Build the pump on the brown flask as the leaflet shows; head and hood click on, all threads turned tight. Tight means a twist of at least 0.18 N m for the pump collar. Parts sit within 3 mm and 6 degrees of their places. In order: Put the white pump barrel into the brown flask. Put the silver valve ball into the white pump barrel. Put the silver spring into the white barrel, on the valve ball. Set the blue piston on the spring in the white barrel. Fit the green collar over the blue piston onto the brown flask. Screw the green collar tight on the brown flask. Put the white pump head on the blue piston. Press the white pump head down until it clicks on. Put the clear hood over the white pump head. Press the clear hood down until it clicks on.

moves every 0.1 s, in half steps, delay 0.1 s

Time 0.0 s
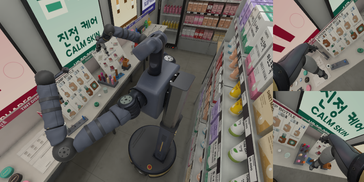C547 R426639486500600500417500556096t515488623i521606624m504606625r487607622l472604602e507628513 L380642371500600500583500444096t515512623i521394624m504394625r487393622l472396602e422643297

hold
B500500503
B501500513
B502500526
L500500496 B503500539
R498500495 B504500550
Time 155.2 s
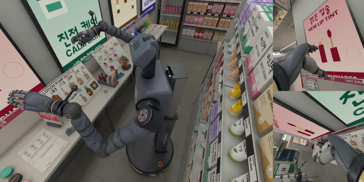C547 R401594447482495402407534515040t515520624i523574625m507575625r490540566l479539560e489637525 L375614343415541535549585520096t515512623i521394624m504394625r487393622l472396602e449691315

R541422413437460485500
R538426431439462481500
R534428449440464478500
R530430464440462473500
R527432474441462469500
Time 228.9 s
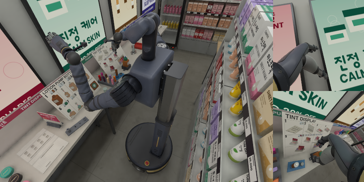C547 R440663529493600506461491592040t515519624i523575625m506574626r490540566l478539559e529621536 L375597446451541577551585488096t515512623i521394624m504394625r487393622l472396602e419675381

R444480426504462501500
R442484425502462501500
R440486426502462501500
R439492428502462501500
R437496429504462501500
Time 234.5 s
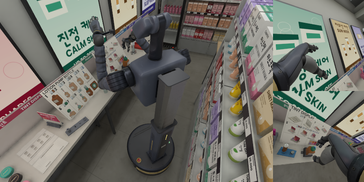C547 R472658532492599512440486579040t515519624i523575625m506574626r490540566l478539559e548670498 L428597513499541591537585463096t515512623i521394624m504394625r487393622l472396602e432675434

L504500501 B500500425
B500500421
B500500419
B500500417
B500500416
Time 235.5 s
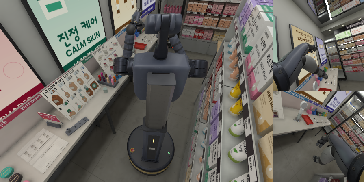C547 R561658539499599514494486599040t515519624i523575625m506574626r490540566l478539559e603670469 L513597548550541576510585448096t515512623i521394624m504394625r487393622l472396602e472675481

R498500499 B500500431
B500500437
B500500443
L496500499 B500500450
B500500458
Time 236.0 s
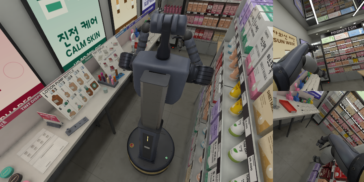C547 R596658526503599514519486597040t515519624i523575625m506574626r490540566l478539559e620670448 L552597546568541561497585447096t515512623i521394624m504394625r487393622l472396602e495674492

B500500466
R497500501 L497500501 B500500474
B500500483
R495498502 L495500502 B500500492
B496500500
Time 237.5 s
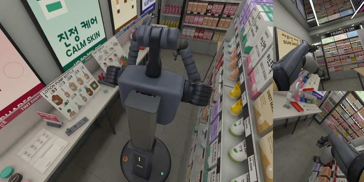C547 R573658490502599514515486598040t515519624i523575625m506574626r490540566l478539559e601670412 L529597509566541564499585447096t515512623i521394624m504394625r487393622l472396602e474674452

R502500501 B443498530
B451499525
B460499520
B471499515
R505502504 L504504506 B482500509
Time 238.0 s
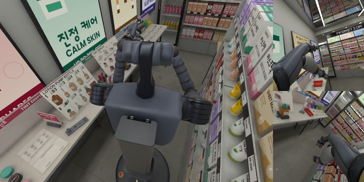C547 R551657468501599514505486599040t515519624i523575625m506574626r490540566l478539559e586670394 L504597481558540570505585448096t515512623i521394624m504394625r487393622l472396602e456675420

hold
L505504508
hold
R499502502
hold
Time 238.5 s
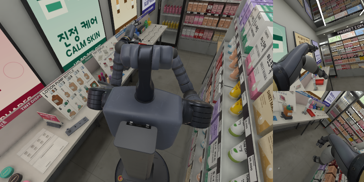C547 R548658465500599514503486599040t515519624i523575625m506574626r490540566l478539559e584670391 L502597478557541571505585447096t515512623i521394624m504394625r487393622l472396602e454675415

hold
hold
hold
hold
hold
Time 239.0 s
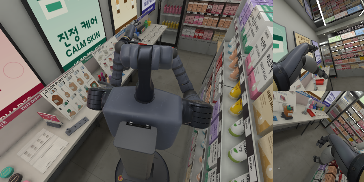C547 R548658465501599514503486599040t515519624i523575625m506574626r490540566l478539559e584670391 L502597478557541571505585447096t515512623i521394624m504394625r487393622l472396602e454675415

hold
Rt500495501i499506501m499494497
Rt500485502i497517502m499478483
Rt500475500i494526499m499473467
Rt501475498i494523497m500479456
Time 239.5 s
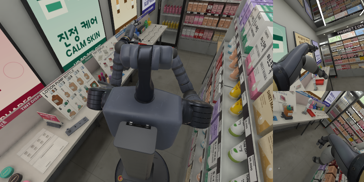C547 R548658465501599514503486599045t515513625i522582627m506564620r490540566l478539559e584670391 L502597478557541571505585447096t515512623i521394624m504394625r487393622l472396602e454675415

Rt501483497i495514496m501491471
Rt500492498i497505498m501497487
Rm501500494
hold
hold
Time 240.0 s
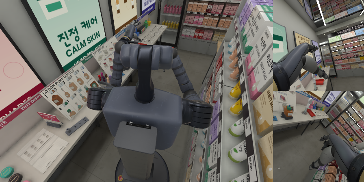C547 R548658465501599514503486599071t515488623i515605624m506543577r490540566l478539559e584670391 L502597478557541571505585447096t515512623i521394624m504394625r487393622l472396602e454675415

hold
R496518499t500513501i500485502e513502494
R490540498498500499500t500517501i500482502e526504488
R482568496496498500500t500515501i500484501e533508480
R478588496496498500500t500512500i500488500e521522472
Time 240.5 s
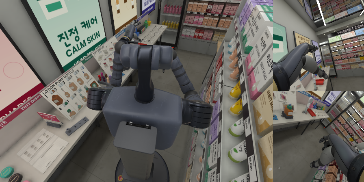C547 R547662464501599513503487599054t515499624i515592625m507544574r490540566l478539559e587670390 L501597478557541571505585447096t515512623i521394624m504394625r487393622l472396602e454675415

R476602495496500500500t500514500i500488500e504538467
R474604497496500500500t500505500i500497500e491542467
R474604497496498500500t501513499i501489499m500500498r500500498l501500499
R472602496496498500500t500502500i500496500m499500500r500499500l501500500
R474602495496498500500t500503500m500500501r500500501
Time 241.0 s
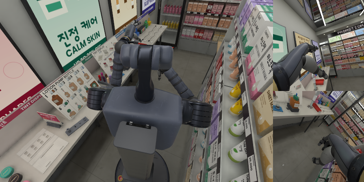C547 R540688464500600509502491600031t515515624i515578625m507544574r490540566l479539559e588679381 L501597478557541571505585447096t515512623i521394624m504394625r487393622l472396602e454674415

R474602495496500500500t500505499i500494499m500500501r500500501
R474604495496500500500t500501500i500501500
R474602495496498500500
R474602495496498500500
R474600497496500500500e478518485
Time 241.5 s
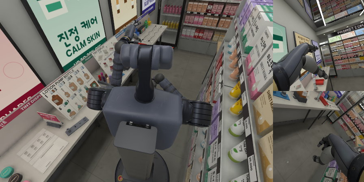C547 R533715462500600504501496600024t515520624i515574625m506544574r490540566l479539559e582687374 L502597478557541571505585447096t515512623i521394624m504394625r487393622l472396602e454675415

R476596495496500499500t500499500e478514490
R478584496498498499500
R484560496497498501500
R490536498
R496516499
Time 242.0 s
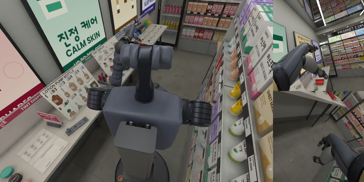C547 R527739461500600500500500600026t515518624i515575625m506544574r490540566l479539559e576691371 L501597478557541571505585447096t515512623i521394624m504394625r487393622l472396602e454675415

hold
R500500500
hold
R500500500
R502502501 L500504500
R502508501e500508500 L500508500e500510500
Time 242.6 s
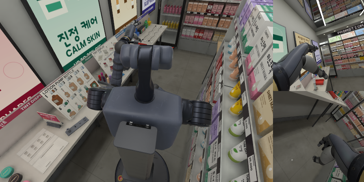C547 R527741461500600500500500600026t515518624i515575625m506544574r490540566l479539559e575692371 L502597478557541571505585447096t515512623i521394624m504394625r487393622l472396602e454675415

R500516500e500516500 L500516500e500516500
R500522500e500524500 L500522500e499522502
R500528500e499530502 L500528500e499528502
R500534500e502536501 L500534500e502536501
R500540500e500540500 L500540500e500542500
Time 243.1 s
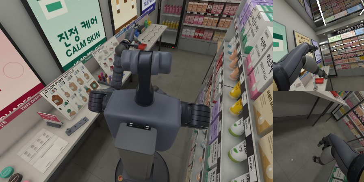C547 R527747461500600500500500600026t515518624i515575625m506544574r490540566l479539559e575696371 L502603478557541571505585447096t515512623i521394624m504394625r487393622l472396602e454679415

R500546500e498542499 L500546500e499546497
R500552500e496544499 L501552498e498550493
R500548500e498542499 L500550500e500548496
R500544500e500542500 L500544500e499544497
R500540500e500540500 L500540500e500540500
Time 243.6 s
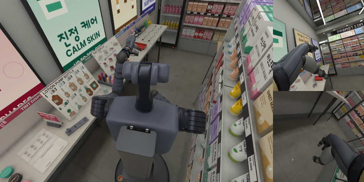C547 R527760461500600500500500600026t515518624i515575625m506544574r490540566l479539559e575708371 L502616478557541571505585447096t515512623i521394624m504394625r487393622l472396602e454692414

R500540500e500540500 L501540498e500540500
R500538500e500540500 L501538498e501538503
R500540500e500542500 L500538500e499540502
R500540500e500542500 L500540500e500542500
R501540498e500542500 L500540500e500540500
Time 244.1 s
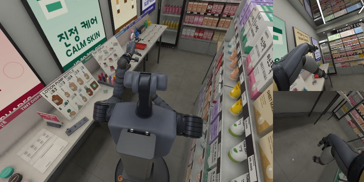C547 R527771461500600500500500600026t515518624i515575625m506544574r490540566l479539559e575719371 L502627478557541571505585447096t515512623i521394624m504394625r487393622l472396602e454703414

R501542498e500540500 L500542500e500542500
R500542500e500540500 L500540500e500542500
R500540500e499540502 L500540500e500540500
R500538500e499540502 L500538500e499540502
R500538500e500540500 L500540500e499540502
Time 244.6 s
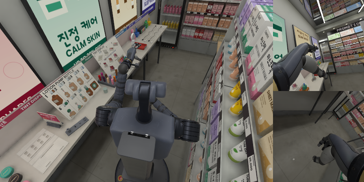C547 R527782461500600500500500600026t515518624i515575625m506544574r490540566l479539559e575730371 L502638478557541571505585447096t515512623i521394624m504394625r487393622l472396602e454714413

R500538500e500540500 L500540500e500540500
R500538500e500540500 L500538500e500540500
R500540500e500540500 L500538500e502540501
R500540500e500540500 L501540498e500540500
R500540500e500540500 L501540498e500540500
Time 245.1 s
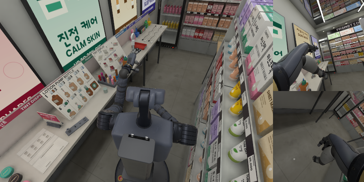C547 R527792461500600500500500600026t515518624i515575625m506544574r490540566l479539559e575740371 L502649478557541571505585447096t515512623i521394624m504394625r487393622l472396602e454725414

R500538500e500540500 L500540500e500540500
R500540500e500540500 L498538499e500540500
R500540500e500540500 L500538500e500540500
R500538500e500540500 L500538500e499540502
R500540500e500542500 L500542500e500542500
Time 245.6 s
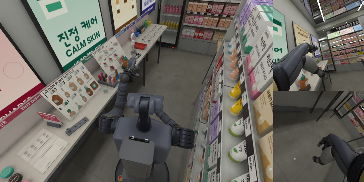C547 R527803461500600500500500600026t515518624i515575625m506544574r490540566l479539559e575751371 L502659478557541571505585447096t515512623i521394624m504394625r487393622l472396602e454735414

R500544500e500542500 L500544500e499544497
R500542500e500540500 L500542500e500542500
R500540500e500540500 L501540498e500542500
R501538498e502540501 L501538498e501540503
R501540498e500542500 L500540500e501540503
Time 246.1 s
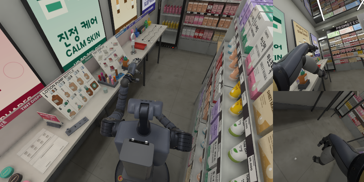C547 R527814461500600500500500600026t515518624i515575625m506544574r490540566l479539559e575762371 L502671478557541571505585447096t515512623i521394624m504394625r487393622l472396602e454747413

R500542500e500542500 L500542500e500542500
R500542500e499542502 L500542500e500542500
R500540500e499542502 L500540500e500540500
R500542500e500542500 L500542500e500542500
R500542500e500542500 L500544500e500544500
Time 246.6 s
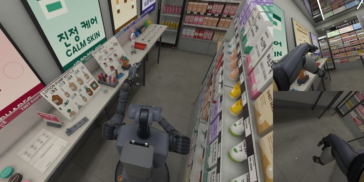C547 R527825461500600500500500600026t515518624i515575625m506544574r490540566l479539559e575773371 L502682478557541571505585447096t515512623i521394624m504394625r487393622l472396602e454758414

R500542500e500542500 L500542500e500542500
R500540500e500542500 L500540500e500540500
R500540500e500542500 L500538500e499540502
R500536500e502542501 L500536500e500536504
R500528500e501540503 L500530500e502532507
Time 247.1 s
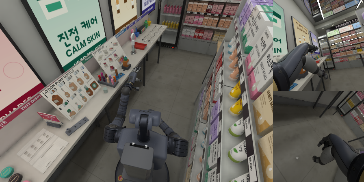C547 R527837461500600500500500600026t515518624i515575625m506544574r490540566l479539559e575785371 L502693478557541571505585447096t515512623i521394624m504394625r487393622l472396602e454769414

R500520500e501530503 L501522498e502524505
R500514500e500516500 L501514498e501516503
R500510500e500506500 L500508500e500508500
L500504500
hold
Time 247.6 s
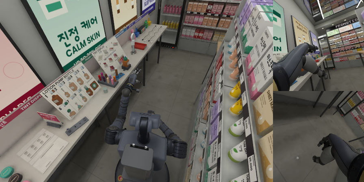C547 R527841461500600500500500600026t515518624i515575625m506544574r490540566l479539559e575791371 L502697478557541571505585447096t515512623i521394624m504394625r487393622l472396602e454774415

hold
R501502498
R500508500e500508500 L500508500e500508500
R500516500e500516500 L500516500e500516500
R500524500e500524500 L500524500e500524500
R500530500e500532500 L500532500e500532500
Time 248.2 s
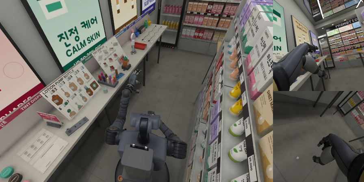C547 R527843461500600500500500600026t515518624i515575625m506544574r490540566l479539559e575793371 L502699478557541571505585447096t515512623i521394624m504394625r487393622l472396602e454776415

R500540500e500540500 L500540500e500540500
R500546500e498544499 L500546500e499546497
R500552500e496544499 L500552500e498550493
R500550500e498542499 L500550500e498548493
R500544500e500540500 L500544500e499544497
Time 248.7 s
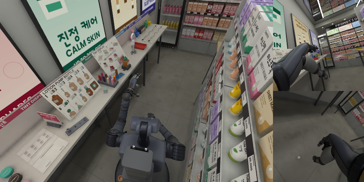C547 R527855461500600500500500600026t515518624i515575625m506544574r490540566l479539559e575803371 L502711478557541571505585447096t515512623i521394624m504394625r487393622l472396602e454787414

R500540500e500540500 L500540500e500540500
R500540500e500540500 L501540498e500540500
R500538500e500540500 L500538500e499540502
R500540500e500542500 L500540500e500540500
R500540500e500542500 L500540500e500540500
